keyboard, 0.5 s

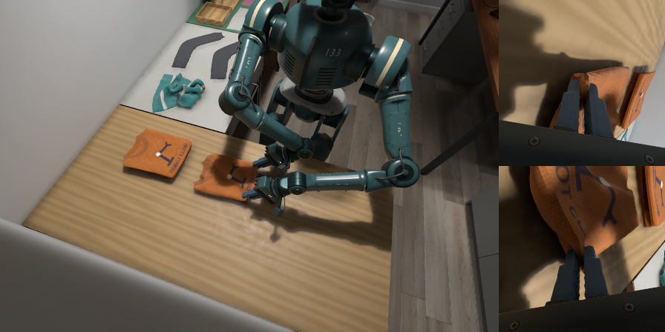R 40 854 499, -79 61 3, -59 -78 20, 7. L -1 856 364, -79 62 4, -60 -78 19, 7. Base. Camera 1673, 1 87 50, 100 -1 0

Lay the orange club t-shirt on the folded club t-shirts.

R> r13 l1 x2 L> a1 r13 x2
